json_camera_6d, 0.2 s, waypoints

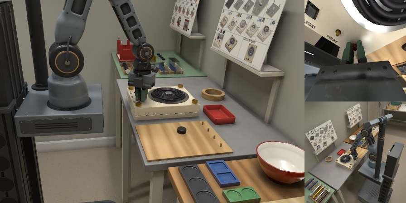R -44 -17 1103, -5 92 39, 94 17 -30, 13. Base. Camera 501, 5 -92 -40
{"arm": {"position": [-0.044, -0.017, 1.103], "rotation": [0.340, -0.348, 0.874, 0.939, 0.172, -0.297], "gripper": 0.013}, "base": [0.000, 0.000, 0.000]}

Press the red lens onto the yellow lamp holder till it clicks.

{"arm": {"position": [-0.045, -0.016, 1.105], "rotation": [0.340, -0.348, 0.874, 0.939, 0.172, -0.297], "gripper": 0.000}, "base": [0.000, 0.000, 0.000]}
